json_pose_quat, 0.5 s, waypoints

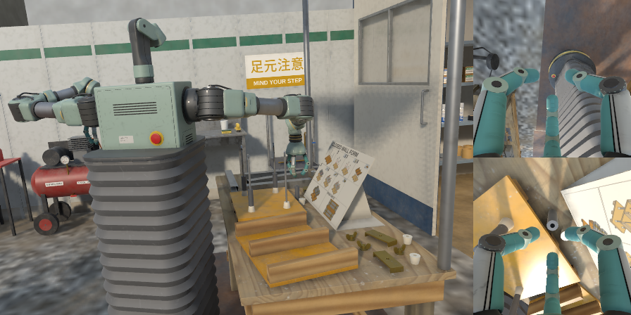R 540 -460 97, 0 1 -100, -67 -74 0, 39, tips 0 -27 146, 24 14 146, -24 15 147. L 350 422 314, 0 0 -100, 82 -57 0, 41, tips 0 28 146, 25 -14 147, -25 -14 147. Base. Camera -1116 -547 537, 95 21 -21, 20 -98 -7
{"right": {"position": [0.540, -0.460, 0.097], "rotation": [0.002, -0.934, 0.358, 0.003], "gripper": 0.039, "thumb": [0.000, -0.027, 0.146], "index": [0.024, 0.014, 0.146], "middle": [-0.024, 0.015, 0.147]}, "left": {"position": [0.350, 0.422, 0.314], "rotation": [0.000, -0.885, -0.465, 0.002], "gripper": 0.041, "thumb": [0.000, 0.028, 0.146], "index": [0.025, -0.014, 0.147], "middle": [-0.025, -0.014, 0.147]}, "base": [0.000, 0.000, 0.000]}

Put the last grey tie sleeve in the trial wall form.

{"right": {"position": [0.538, -0.459, 0.017], "rotation": [0.002, -0.934, 0.358, -0.001], "index": [0.024, 0.015, 0.146], "middle": [-0.025, 0.015, 0.147]}, "left": {"rotation": [0.000, -0.885, -0.465, 0.003]}}
